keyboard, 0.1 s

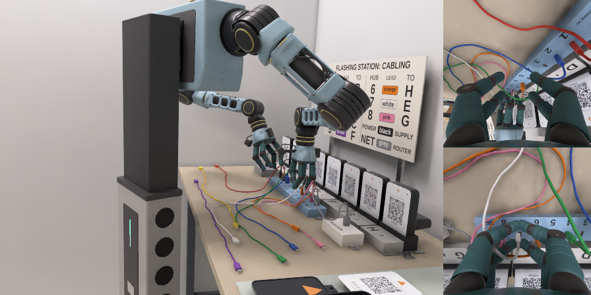R 271 330 1178, -1 100 -1, -20 0 98, 0, tips 19 -1 128, 19 8 128, -19 11 130, -19 -7 130. L 190 295 1307, 32 87 -37, 75 0 66, 39, tips 18 27 131, 19 -28 131, -19 -27 131, -19 27 131. Base. Camera 407, 1 18 98, 100 -3 0

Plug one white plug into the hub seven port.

R> d2 f1 w1
